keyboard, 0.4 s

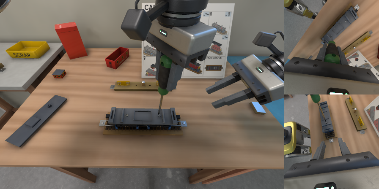R 201 254 221, -71 71 3, 5 0 100, 43. L 54 181 209, 0 100 1, -51 -1 86, 32. Base. Head 0 48. Camera 386, 0 74 67, 100 0 0

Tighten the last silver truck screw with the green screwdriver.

L> r2 q45 x10
